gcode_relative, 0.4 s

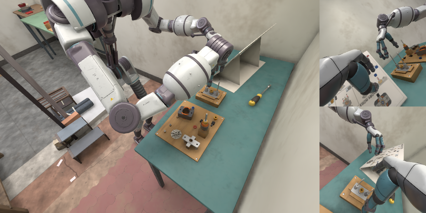R 574 183 974, -1 0 -100, -9 100 0, 119, tips 21 -15 151, 34 127 155, 9 131 154. L 498 394 958, 53 -31 -79, -67 41 -61, 40, tips 21 -28 153, 30 -89 155, 6 -89 154. Base. Camera 802 -479 1524, -48 45 -76, 78 62 -12

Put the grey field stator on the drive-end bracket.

T1 G91 G1 X-2.0 Y-7.2 Z3.3 A0.9 B-1.2 C0.0 S104.1
T1 M100 (thumb) 0.3 13.3 2.1
T1 M100 (index) -0.5 -10.6 1.8
T1 M100 (middle) -0.5 -8.8 0.4
T2 G91 G1 X0.0 Y0.0 Z0.0 A0.0 B0.0 C0.0 S40.9
